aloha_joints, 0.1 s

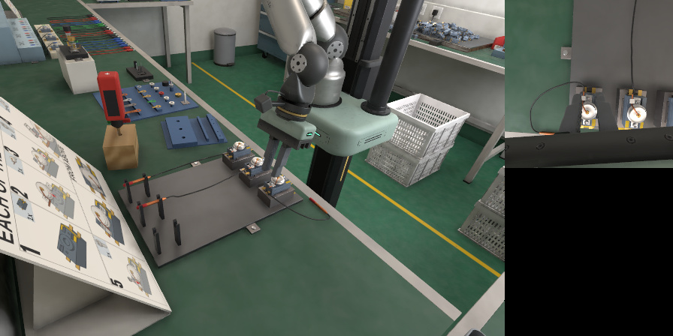R joints 21 42 70 132 -79 48 -85, 397 229 100, 27 4 -96, 14 -99 0, 18. Torso joints 465. Base. Camera 772 632 503, -50 -63 -60, -82 57 8
[0.367, 0.732, 1.222, 2.298, -1.375, 0.830, -1.482, 0.17, 0.465, 0.000, 0.000, 0.000]

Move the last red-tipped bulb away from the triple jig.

[0.382, 0.732, 1.248, 2.333, -1.407, 0.795, -1.584, 0.17, 0.465, 0.000, 0.000, 0.000]
